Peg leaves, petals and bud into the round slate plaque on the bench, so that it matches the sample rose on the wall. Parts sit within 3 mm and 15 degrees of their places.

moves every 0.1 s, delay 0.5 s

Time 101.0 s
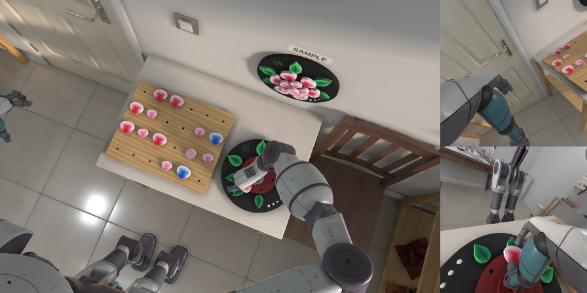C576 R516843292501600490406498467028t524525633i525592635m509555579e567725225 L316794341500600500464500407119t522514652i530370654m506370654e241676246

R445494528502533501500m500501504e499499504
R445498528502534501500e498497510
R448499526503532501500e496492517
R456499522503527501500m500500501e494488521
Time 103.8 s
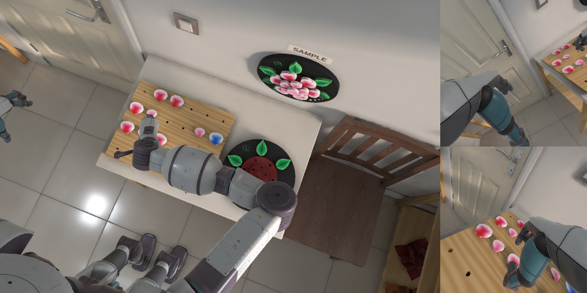C576 R425835337496600500503500600029t524524633i525592635m509554593e531759267 L316794341500600500464500407119t522514652i530370654m506370654e241676246

R492511503500505498500e482503505
hold
R500502499500500500500
hold
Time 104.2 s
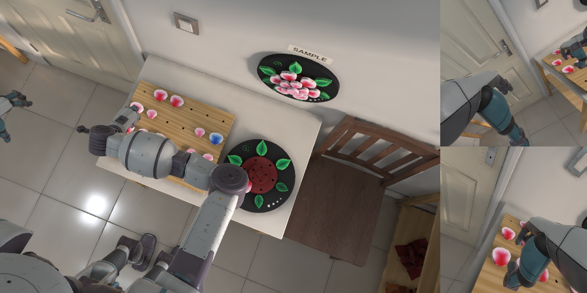C576 R401838349498600500551501586029t524524633i525592635m509554593e498772282 L315794342500600500464500407119t522514652i530370654m506370654e241676246

hold
R499501500
hold
R499504500
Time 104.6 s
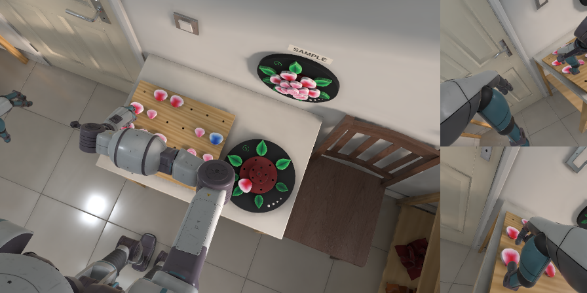C576 R397841351500600500557500582029t524524633i525592635m509554593e488774285 L316794341500600500464500407119t522514652i530370654m506370654e241676246

R499510500499501500500
R499513500
R499511500
R500508500
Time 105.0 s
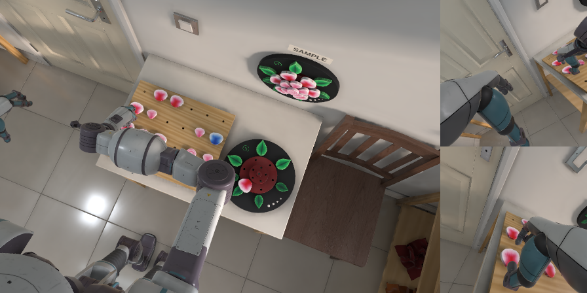C576 R397841351500600500557500582029t524524633i525592635m509554593e488774285 L315794341500600500464500407119t522514652i530370654m506370654e241676246

R500505500
hold
R500501500
hold
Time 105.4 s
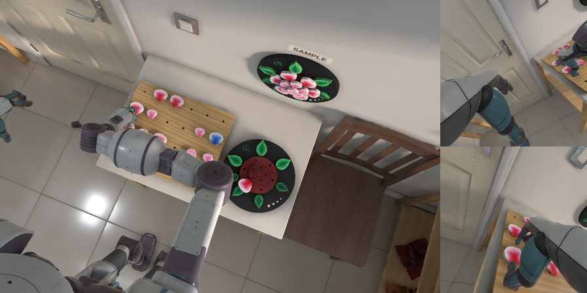C576 R397845351500600499558501582029t524524633i525592635m509554593e487775285 L316794341500600500464500407119t522514652i530370654m506370654e241676246

hold
hold
Rt500504500i500496500
Rt500505500i500495500
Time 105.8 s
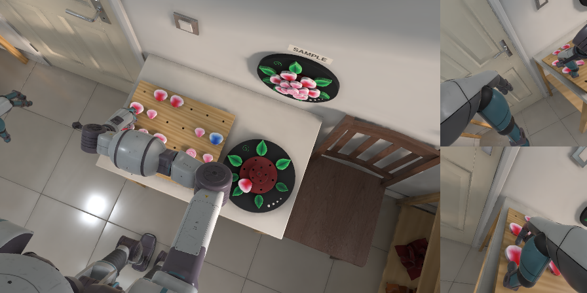C576 R397847351500600499558501582029t524524633i525592635m509554593e486776284 L316794341500600500464500407119t522514652i530370654m506370654e241676246

hold
Rt500500499i500499499
Rt500503499i501496498m500500498
Rt500506498i501494497m500499496
Rt500507498i501493498
Rt500508498m500500496
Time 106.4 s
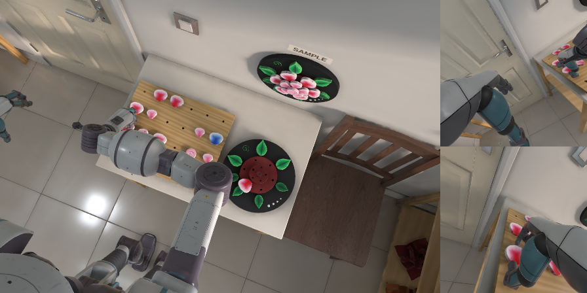C576 R397847351500600499558501582026t524526634i525590636m509554593e486776284 L316794341500600500464500407119t522514652i530370654m506370654e241676246

R500497500i501492498m500500496
R500494500m500500496
R500489500m500500496e501493504
R500484500e502491505
R506477497500496499500m500500496e513487504
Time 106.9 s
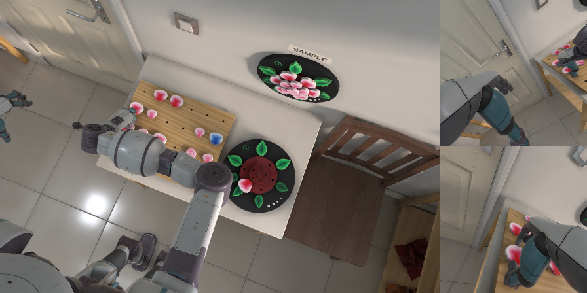C576 R397847351500600499558501582025t524526633i525590635m509554589e486776284 L316794341500600500464500407119t522514652i530370654m506370654e241676246

R514474493500489500500e528483500
R528476487500479500500m500500497e553476492
R543482480500468500500m500501498e574468480
R553489474499462500500e585464468
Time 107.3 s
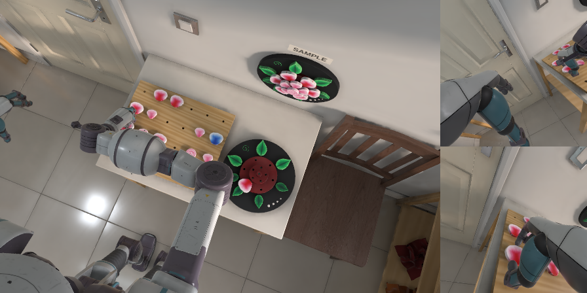C576 R397844351500600500558500582025t524526634i525590635m509554584e487775285 L316794341500600500464500407119t522514652i530370654m506370654e241676246

R555493474499460500500m500502498e584460459
R554498473499459500500e578458454
R555499473499458501500e571452451
R557500472498457501500e561444454
